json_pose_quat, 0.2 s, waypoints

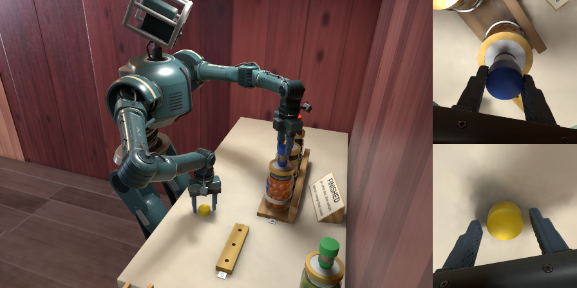R 299 -205 23, 0 0 -100, -83 -55 0, 60. L 542 -79 253, 0 0 -100, 63 -77 0, 42. Base. Camera 653 -1095 791, -29 83 -47, 94 34 2
{"right": {"position": [0.299, -0.205, 0.023], "rotation": [0.002, -0.882, 0.472, -0.001], "gripper": 0.060}, "left": {"position": [0.542, -0.079, 0.253], "rotation": [0.001, 0.942, 0.336, -0.002], "gripper": 0.042}, "base": [0.000, 0.000, 0.000]}

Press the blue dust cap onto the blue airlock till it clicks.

{"right": {"position": [0.300, -0.205, 0.018], "rotation": [0.002, -0.882, 0.472, -0.002]}, "left": {"position": [0.542, -0.079, 0.248], "gripper": 0.033}}
